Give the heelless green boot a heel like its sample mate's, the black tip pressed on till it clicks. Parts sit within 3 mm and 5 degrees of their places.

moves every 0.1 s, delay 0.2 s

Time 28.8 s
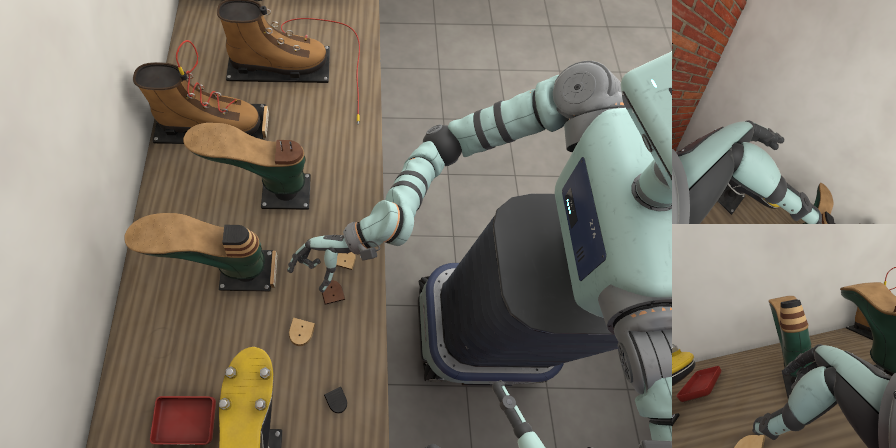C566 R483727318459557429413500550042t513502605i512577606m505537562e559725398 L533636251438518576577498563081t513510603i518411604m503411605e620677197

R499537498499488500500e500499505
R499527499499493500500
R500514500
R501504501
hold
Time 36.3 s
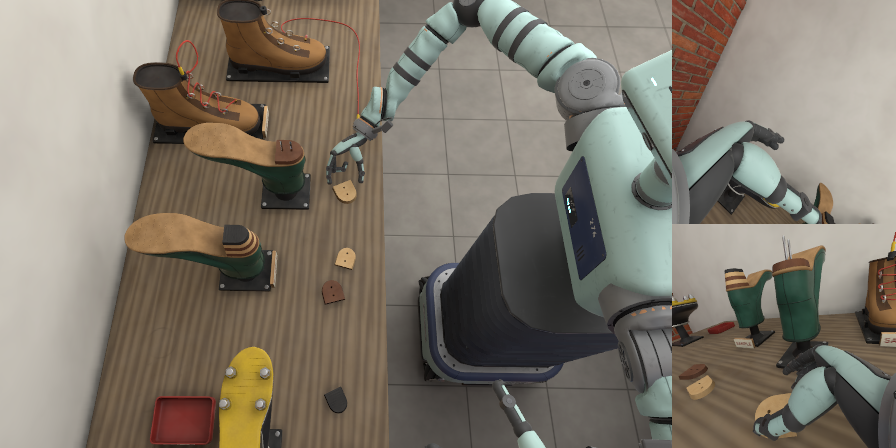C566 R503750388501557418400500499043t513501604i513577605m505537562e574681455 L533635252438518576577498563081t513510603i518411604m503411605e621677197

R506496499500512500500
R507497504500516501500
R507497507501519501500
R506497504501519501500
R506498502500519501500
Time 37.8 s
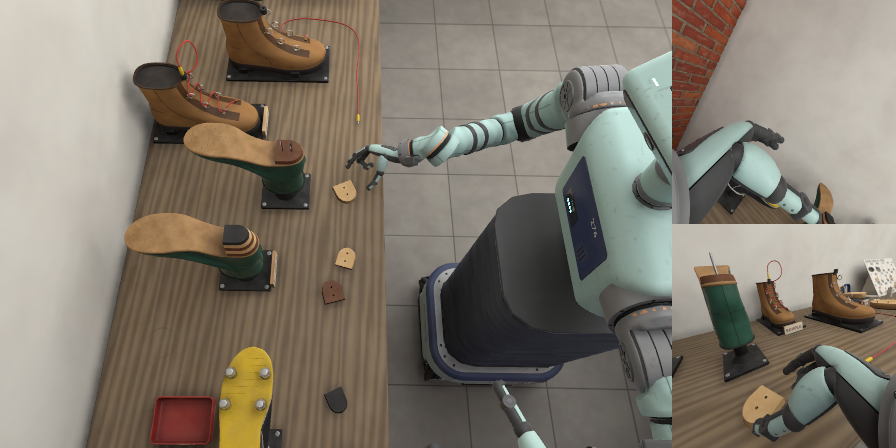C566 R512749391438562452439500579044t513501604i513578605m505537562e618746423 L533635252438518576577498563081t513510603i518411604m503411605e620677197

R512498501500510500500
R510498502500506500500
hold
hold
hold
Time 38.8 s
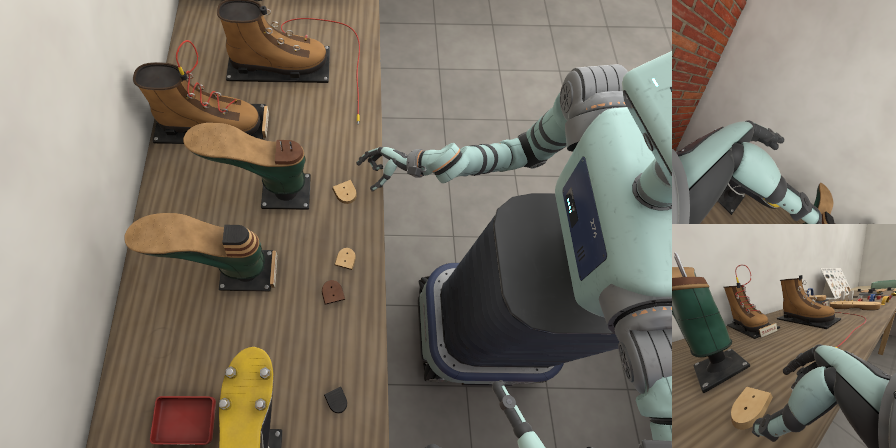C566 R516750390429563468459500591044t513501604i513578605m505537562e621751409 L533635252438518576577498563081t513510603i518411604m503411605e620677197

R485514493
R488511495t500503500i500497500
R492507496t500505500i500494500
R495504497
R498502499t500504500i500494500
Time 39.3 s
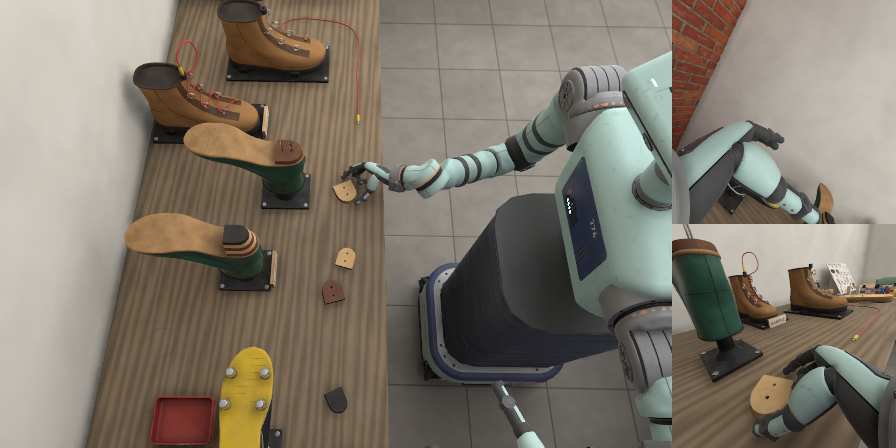C566 R507759386429563468459500591044t513501604i513577605m505537562e614751407 L532636252438518576577498563081t513510603i518411604m503411605e620677197

R500500501t500504500i500494500
hold
Rt499499500i499498500
Rt499503500i500496500
Rt499508500i500492500m500500498
Rt500512499i501489499m500500497
hold
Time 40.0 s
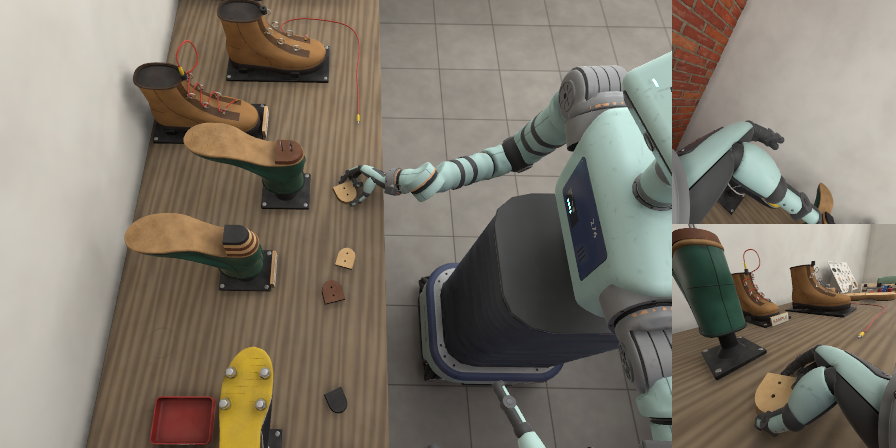C566 R505760385429563468459500591035t514506605i513570605m505537562e612751407 L533636251438518576577498563081t513510603i518411604m503411605e620677197

Rt500512500i501488499m500500497
R500496501i500488499m500500497
R500491502
R500484502500499500500m500500497
R501477501500497500500e494498505
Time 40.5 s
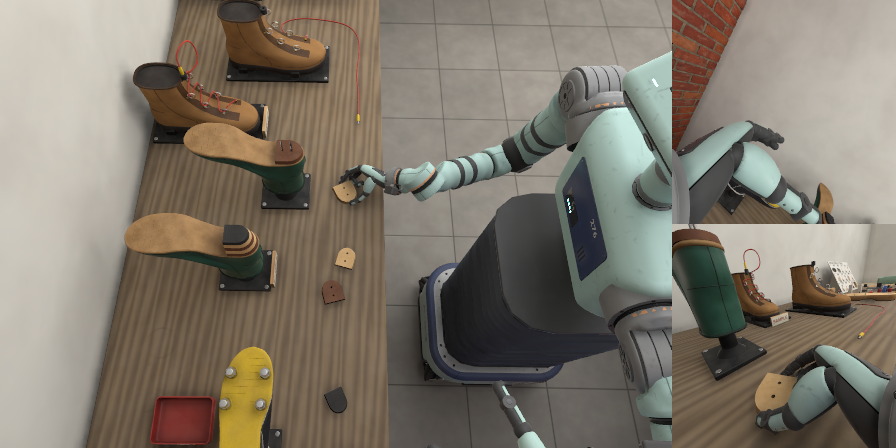C566 R505759385429563468459500591033t513507605i513569605m506537558e612751406 L533636251438518576577498563081t513510603i518411604m503411605e620677197

R501467502500491501500e491496515
R500459503499486501500t500512499m500500498e487494521
R498457503499484500500e483491525
R497458503500483500500e479487527
R496460504500482500500m500501499e478484529
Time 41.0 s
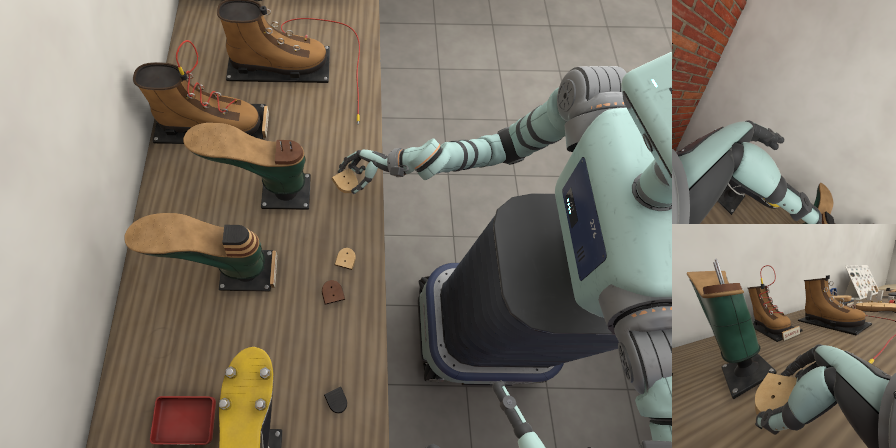C566 R505743386435562457445500583033t513507605i513569605m506537555e608750412 L533636251438518576577498563081t513510603i518411604m503411605e620677197

R495462505500482500500e477482530
R493463505500482500500e476478531
R490464506499482500500
R487466508499483500500
R485468509500483500500
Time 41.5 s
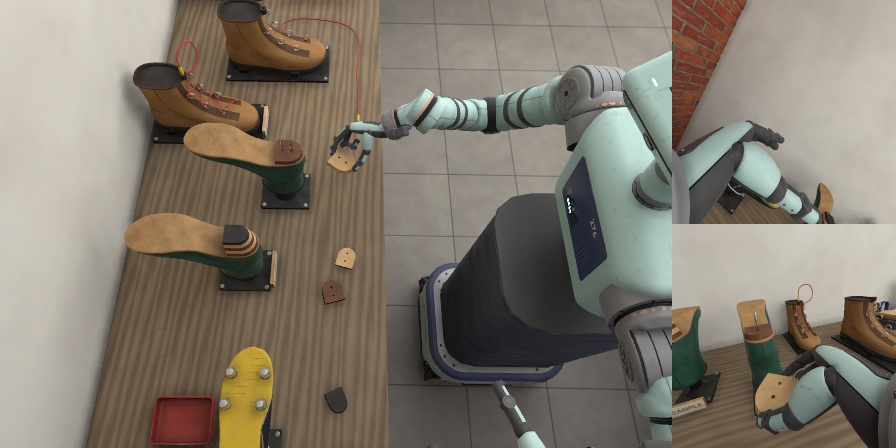C566 R502722387453563438420500560034t513507605i513569605m506538553e596740428 L533635252438518576577498563081t513510603i518411604m503411605e620677197

R481469511500482500500
R478472513499482500500
R473475515499483501500
R469479516500483501500
R466484517500483500500e466475492
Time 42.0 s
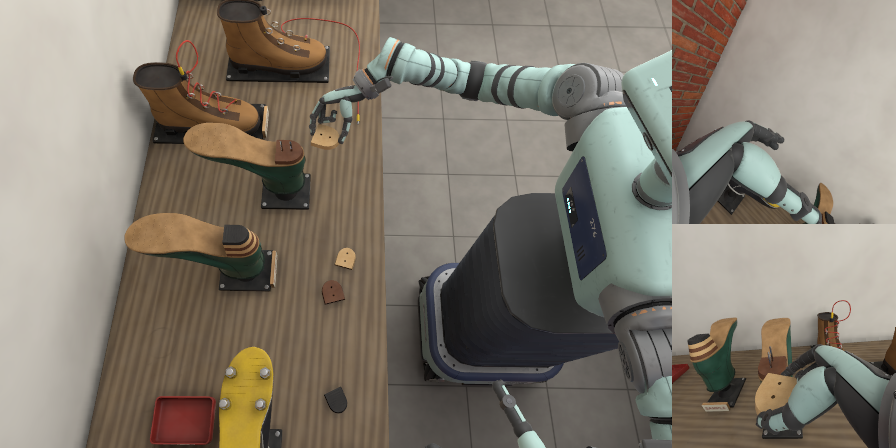C566 R490705393479563425404500527034t513507605i513569605m506538553e579720441 L533635252438518576577498563081t513510603i518411604m503411605e621677197

R465489517499484500500
R471492514500489501500
R479495511500495501500
R490498505500498500500
R498499501
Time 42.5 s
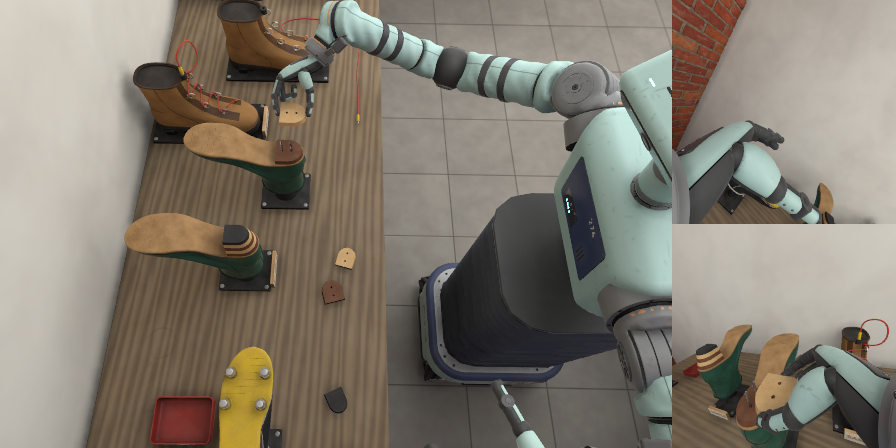C566 R473699402498562421400500502034t513507605i513569605m506538553e562707436 L532636252438518576577498563081t513510603i518411604m503411605e620677197

hold
hold
hold
hold
R501498488
R501498476
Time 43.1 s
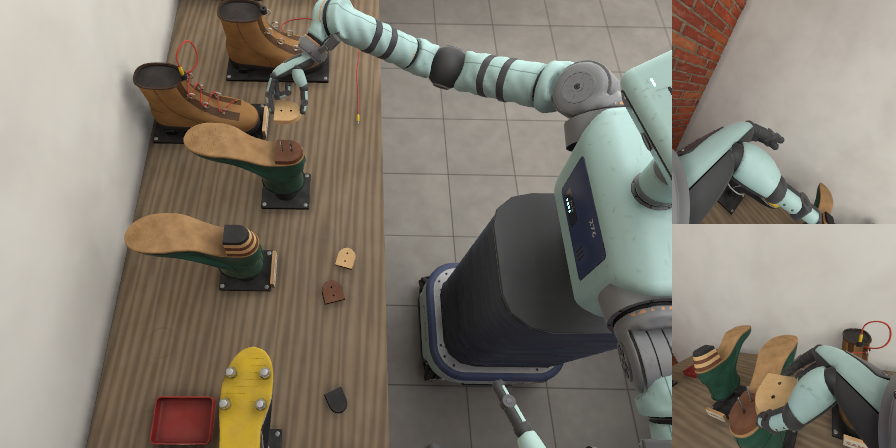C566 R472699402499562422400500502034t513507605i513569605m506538553e562706436 L533635252438518576577498563081t513510603i518411604m503411605e620677197

R501498474500501499500
R501499477499501499500
R501499482499500499500
R501500487
R501502492
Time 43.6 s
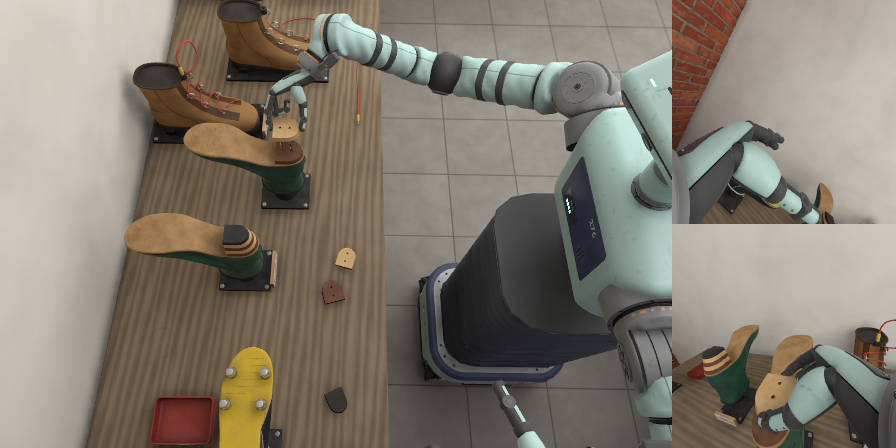C566 R472699389499562421400502503034t513507605i513569605m506538553e560708432 L533636252438518576577498563081t513510603i518411604m503411605e620677197

R501503496
R501504499
R501504500
R501505500
R501505501
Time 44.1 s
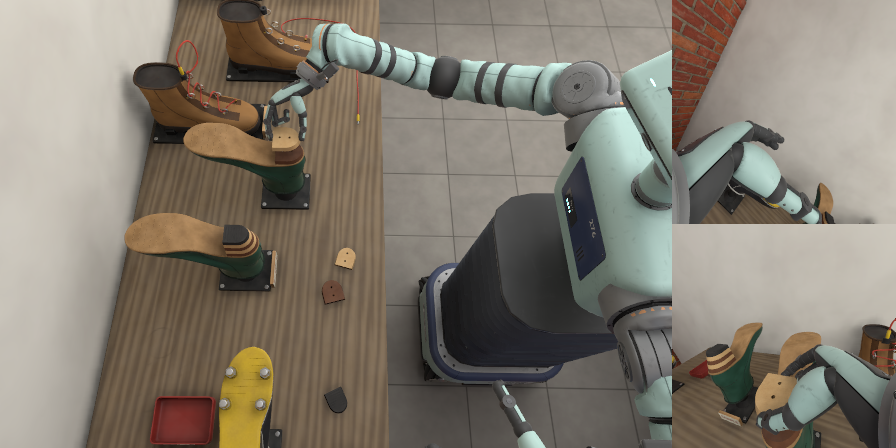C566 R472701387499562421400502502034t513507605i513569605m506538553e560709431 L533635252438518576577498563081t513510603i518411604m503411605e620677197

hold
hold
hold
R501507500
R501515500
R501515501
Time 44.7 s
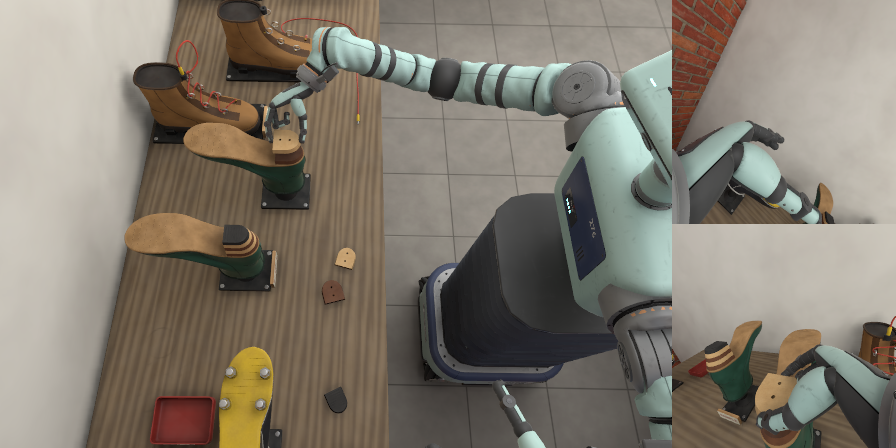C566 R472704387499562421400502502034t513507605i513569605m506538553e561711431 L533635252438518576577498563081t513510603i518411604m503411605e620677197

R501511501t500509499i501491499
R502507501t500503500i500497500
R501502500t500499500i500501500
R501499500t500499500i500502500
Rt500498500i500502500
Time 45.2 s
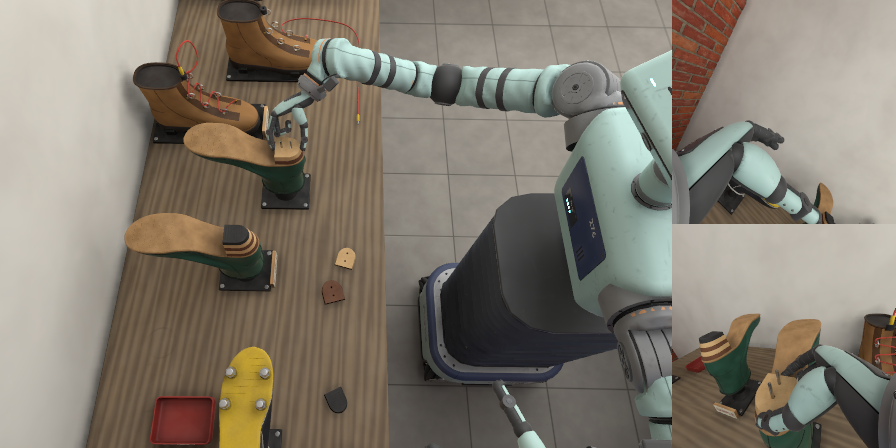C566 R472711387499562421400502502034t513506605i513569605m506538553e562714430 L533635252438518576577498563081t513510603i518411604m503411605e620677197

Rt500498500i500502500
Rt500498500i500502500
R501497503i500504500m500499502
R501488513t500501500i500503500m500499505e498495502
R504479524t500501500m500499506
R516478522500499500500m500499506
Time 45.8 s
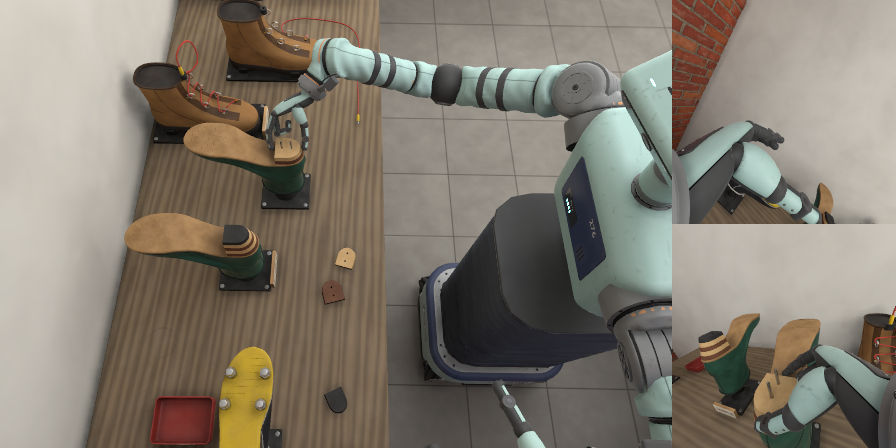C566 R472710388499562421400502502040t513503605i513574605m506537554e562714430 L533636252438518576577498563081t513510603i518411604m503411605e620677197

R530481514499498500500i500499500m500500505
R541489501499497500500
R547496489500496500500
R548501480499495500500e527516511
R545505475499495500500e524518505
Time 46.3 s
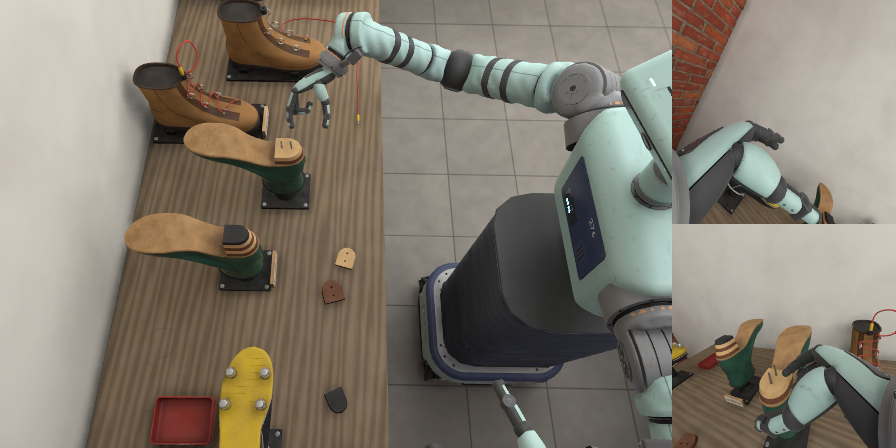C566 R486702394501561421400501500038t513504605i513574605m506536562e569713439 L533635252438518576577498563081t513510603i518411604m503411605e620677197

R535511467499495500500e515518496
R523516459499495500500e506519487
R510520456499495500500i500501500e497519479
R500523455499495500500e491518473
R492524455499495500500e488515468
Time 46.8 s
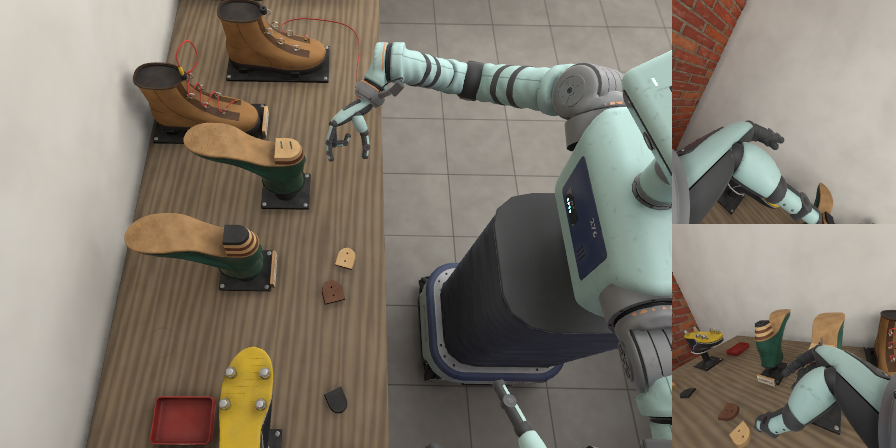C566 R504708376507561421400501491038t513504605i513574605m506537562e580723440 L533635252438518576577498563081t513510603i518411604m503411605e620677197

R487524457500496500500e486513466
R486525459500496500500e487511465
R486528461500496501500
R486530463499497501500
R487534466499497500500
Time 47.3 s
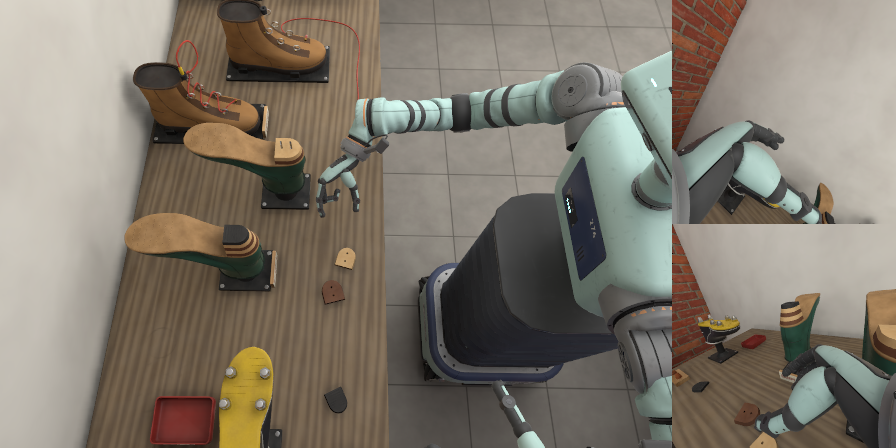C566 R498723352515560421402501482039t513504605i512574605m506537562e574731423 L533635252438518576577498563081t513510603i518411604m503411605e620677197

R489538472500497501500
R491540479500497501500
R495536488
R499529497
R501516501
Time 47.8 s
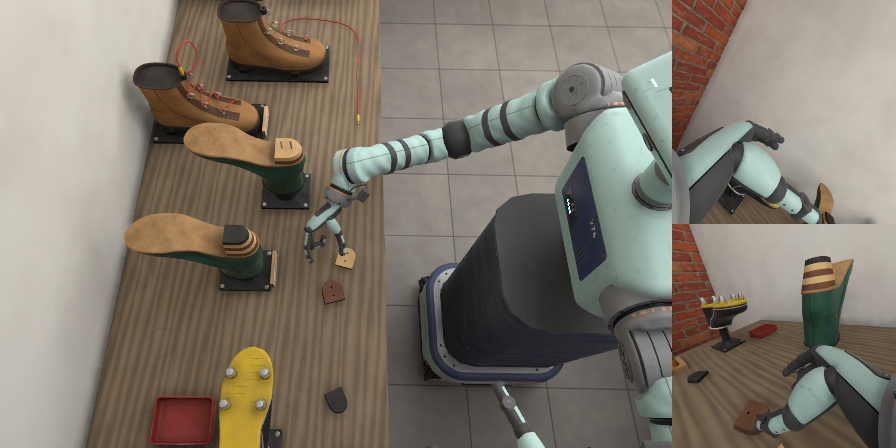C566 R492743336520559422403500475039t513504605i512575605m506537562e571735407 L533636251438518576577498563081t513510603i518411604m503411605e621677197

hold
R501499501500500500500
hold
hold
Re494493513
R501497501e487484528
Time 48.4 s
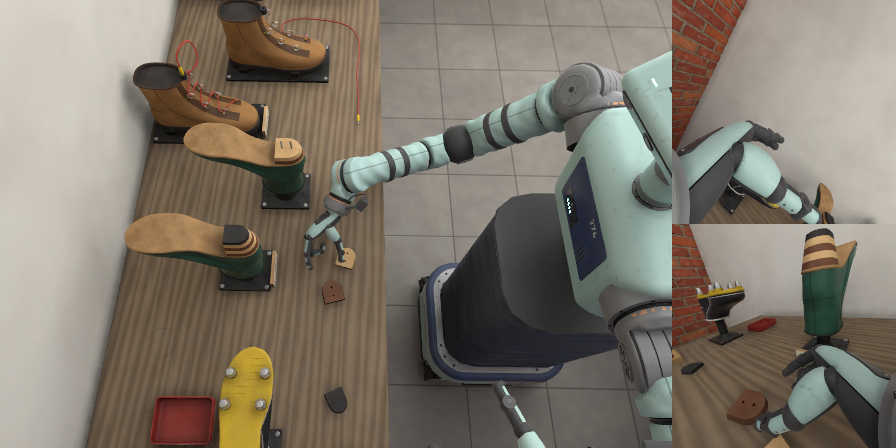C566 R491750335520559422403500476039t513504605i512575605m506537562e572736404 L533636251438518576577498563081t513510603i518411604m503411605e621677197

Re484477531
Re483473528
R501499501e483471525
Re482469521
Re482468516
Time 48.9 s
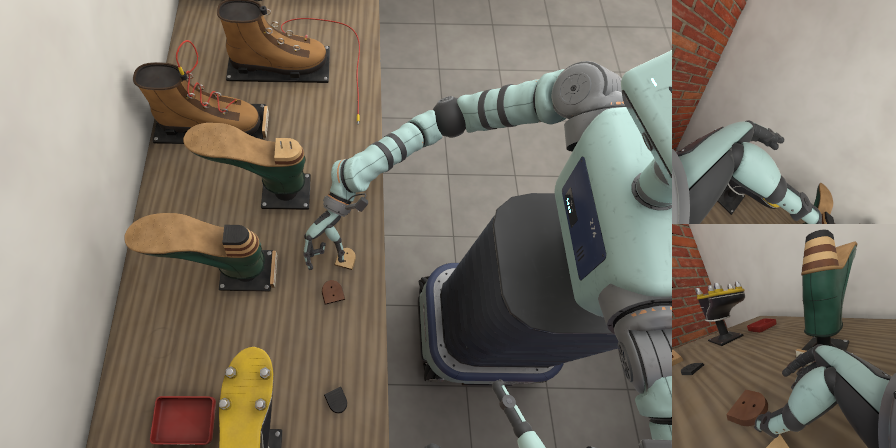C566 R491749335519559422403500476039t513504605i512575605m506537562e566727417 L533635252438518576577498563081t513510603i518411604m503411605e621677197

Re483468512
R501498502e488477506
Re495490501
hold
hold
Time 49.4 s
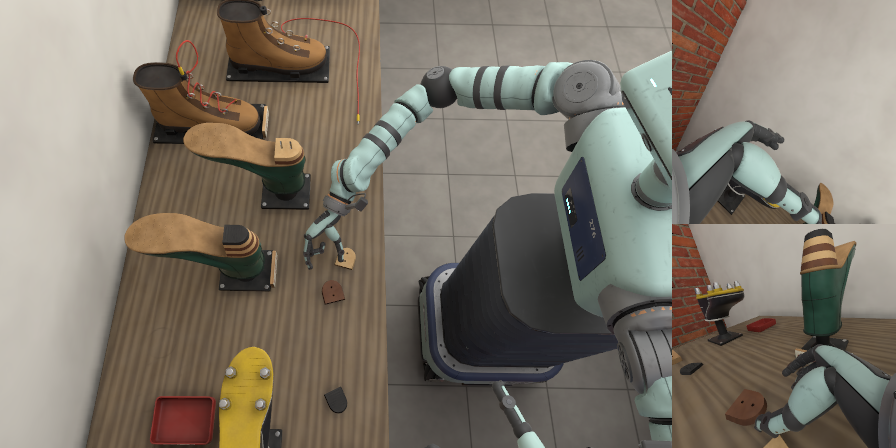C566 R491750335519559422403500476039t513504605i512575605m506537562e558711426 L532635251438518576577498563081t513510603i518411604m503411605e620677197

R504505492
R506511483
R507514480
R507514480
R506513483
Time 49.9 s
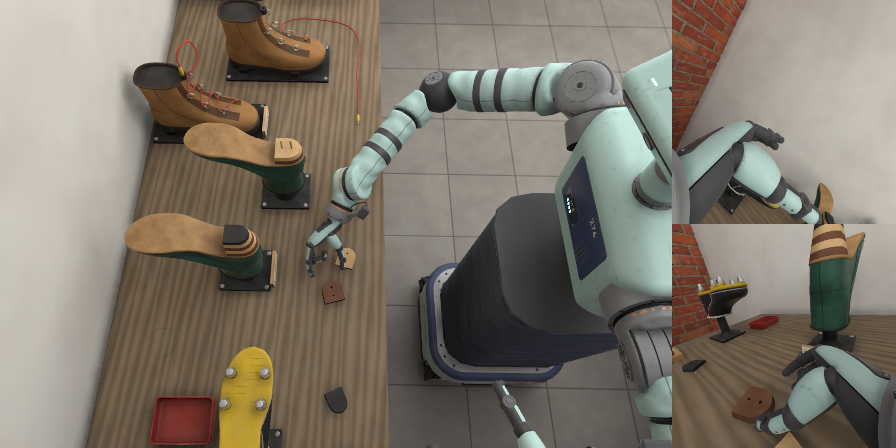C566 R493753330520559422403500476039t513504605i512575605m506537562e557712423 L533636252438518576577498563081t513510603i518411604m503411605e621677197

R505510486t500502500i500497500
R504507490t500504500i500495500
R503504493i500495500
Rt500504500i500495500
R502499500t500503500i500495500
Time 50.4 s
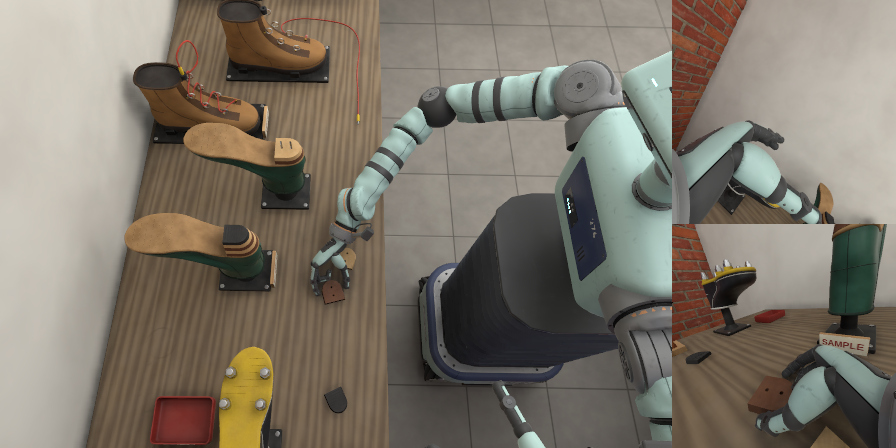C566 R495760322520559422403500476034t513507605i513571605m506537562e556716415 L533636251438518576577498563081t513510603i518411604m503411605e621677197

Rt500503500i500495500
Rt500504500i500495500
R501499501i500495500
Rt499500500i500498500
Rt499503500i500496500
Rt499508499i500492499m500500498
Rt500511499i501489499m500500497
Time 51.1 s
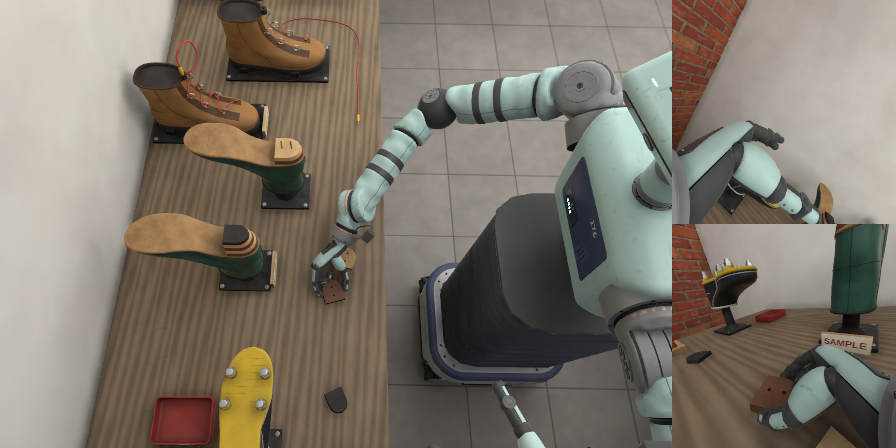C566 R495760322520559422403500476029t513510605i513566606m506537562e556716415 L533636251438518576577498563081t513510603i518411604m503411605e621677197

R501496501
R501491501t500512498i501488498m500500497
R501483501m500500497
R501477502500503500500
R503472503500508500500t501512499m500500497
R503468506500514500500
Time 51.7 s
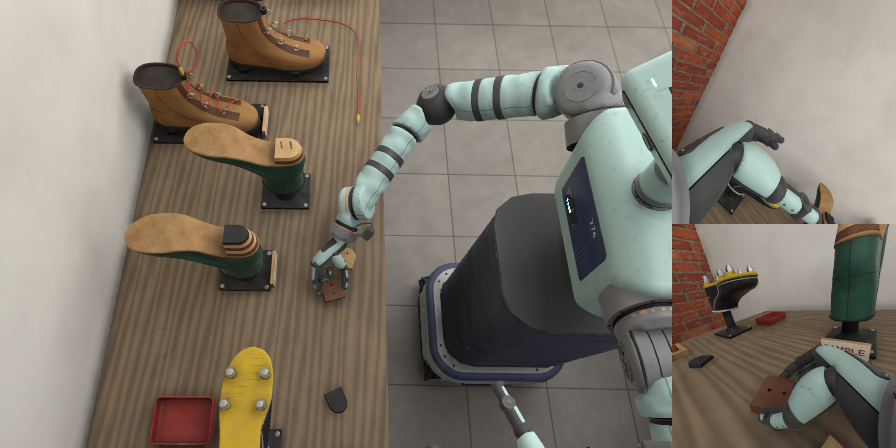C566 R495756322519559422403500476027t513511604i513565605m506537557e555714416 L532636251438518576577498563081t513510603i518411604m503411605e621677197

R502469511500517500500
R500471516499518500500m500500498
R500475519499518500500
R500478520500518500500
R500481520500518500500m500501499
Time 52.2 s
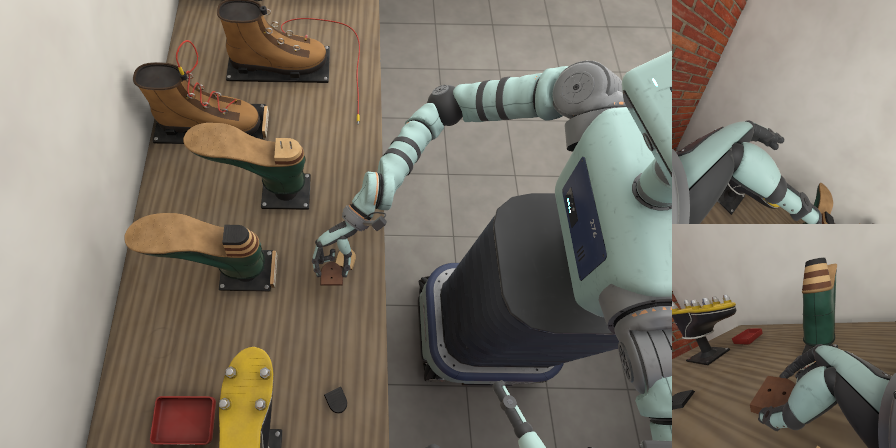C566 R494739329494560420400500508027t513511605i513565605m506537554e564723421 L533635251438518576577498563081t513510603i518411604m503411605e621677197

R500483521500518500500
R500484521500518500500
R500485521500518500500
R500486521500518500500
R500486519500518500500
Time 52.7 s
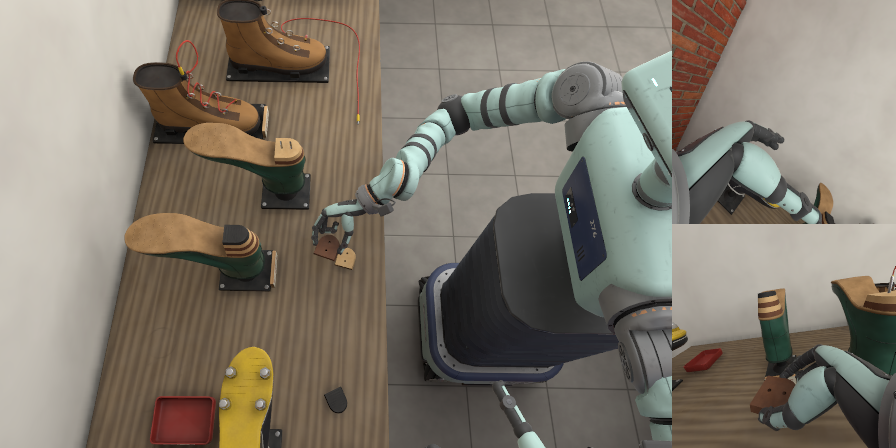C566 R493730340469560426408500539027t513511605i513565605m506538553e570729420 L533635251438518576577498563081t513510603i518411604m503411605e621677197

R500486519500517500500e502507487
R500485519500517500500e500506486
R499485519500518500500e499507482
R499486519500518500500e499506480
R499485519501517500500e498504478
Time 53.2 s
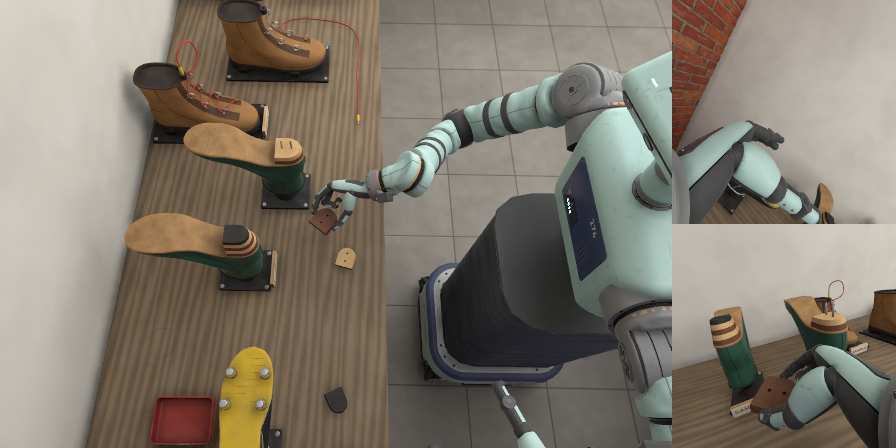C566 R491722352445559441427500568027t513511605i513565605m506538553e572734414 L533636251438518576577498563081t513510603i518411604m503411605e621677197

R500485518501517500500e497503477
R500485518500518499500e496501476
R499484519500518499500
R498484520500517500500
R498485520500517500500
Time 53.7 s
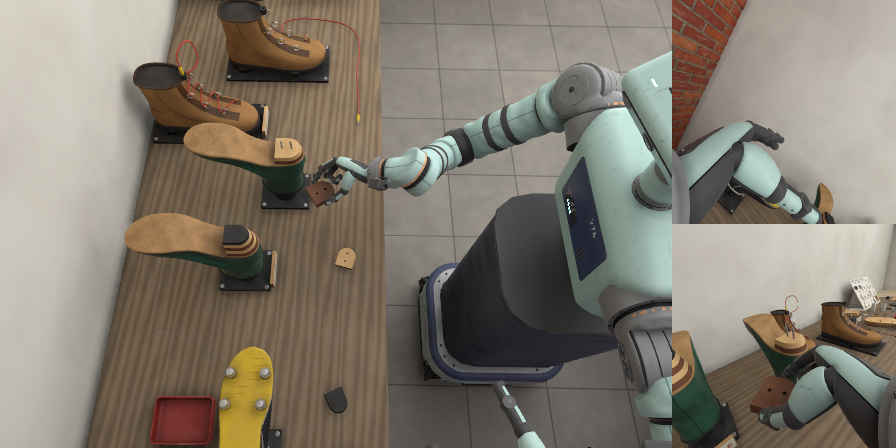C566 R490713365427559466457500591027t513511605i513565605m506538553e571736400 L533635251438518576577498563081t513510603i518411604m503411605e621677197

R498484520501517500500
R498483521501517500500
R497482522500517499500
R497482523500516499500e486488487
R497483520501511500500e487489496
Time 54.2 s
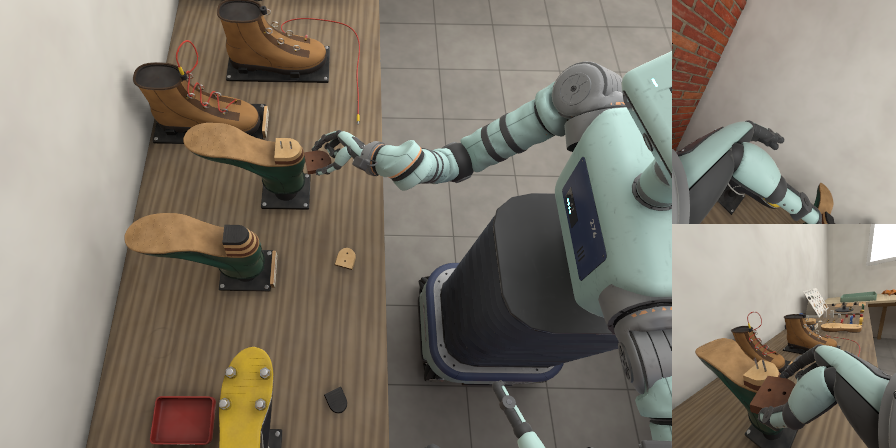C566 R489705377420559489487500599027t513511605i513565605m506538553e568734391 L533636251438518576577498563081t513510603i518411604m503411605e621677197

R498486516501506500500e491492500
R499492509500503500500t502512498i500489498
hold
hold
hold
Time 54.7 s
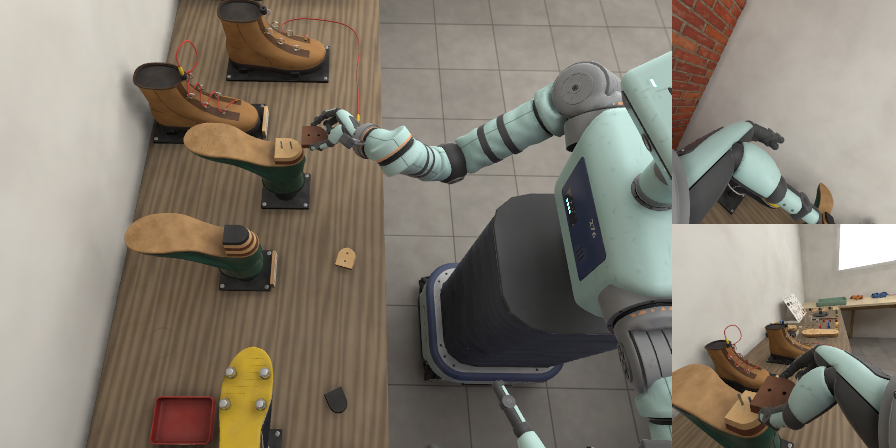C566 R487699386420560502502500600027t514511604i512565605m506538553e563730387 L533635252438518576577498563081t513510603i518411604m503411605e620677197

R489499501
R477499501501500500500
R475498501
R478498501501499501500
R483499501e491489509
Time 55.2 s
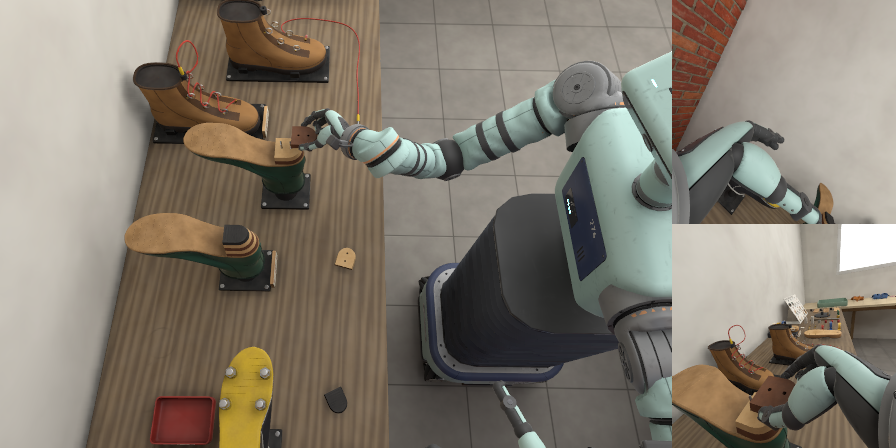C566 R480699386420560503503499600027t514512604i512565605m506538553e560727388 L533635251438518576577498563081t513510603i518411604m503411605e620677197

R488500501501499500500t500512499e493491508
R493502501
R497502501
R499503501
R501504501t498508499i501492499
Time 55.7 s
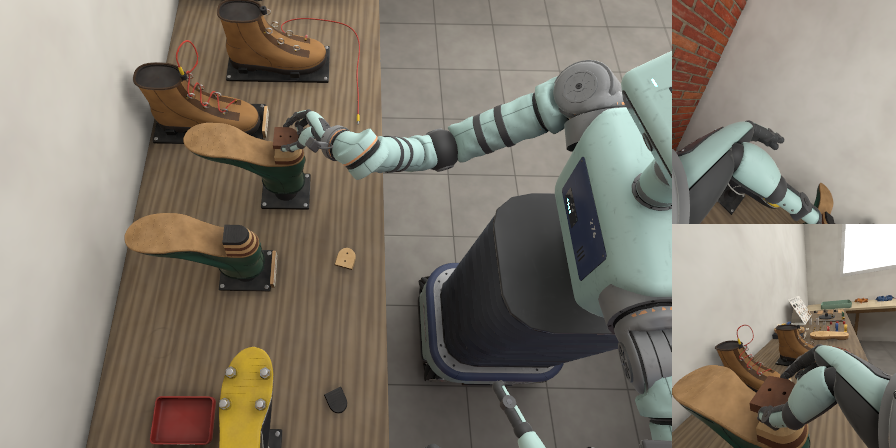C566 R472700386420560503501497600027t514511605i512565605m506538553e556722391 L533636252438518576577498563081t513510603i518411604m503411605e621677197

R501505501t498505500i501495500
R501505501t498506500i501494500m500500501
Rt500507499i501493499
Rt500509499i501491499
Rt501510499i501490499
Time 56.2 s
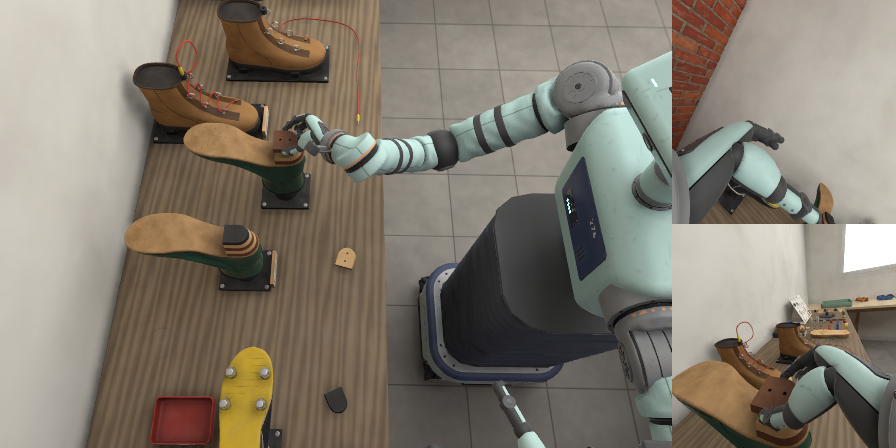C566 R472703386420560503501497600028t512511605i512566606m506538553e557723392 L533636252438518576577498563081t513510603i518411604m503411605e621677197

Rt501511499i501489499m500500499
R502500501t501512498i501488498
R501504501
R501508501t501508499i501491499
R501509501t501505500i501494500m500500501
R501507501t501504500i501496500
